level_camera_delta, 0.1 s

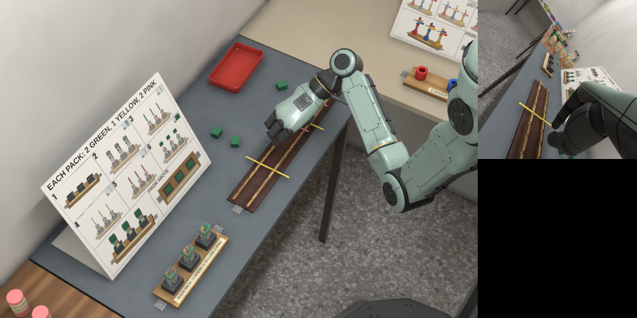R 116 1369 1160, -36 93 11, -69 -18 -70, 0, tips 19 43 149, 21 70 150, 8 52 89, -13 48 80. Base. Camera 1449, 0 78 62, 100 -1 0

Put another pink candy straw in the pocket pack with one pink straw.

R527512540515493510501t500500500i500500499m500500499r500500501 B500500500
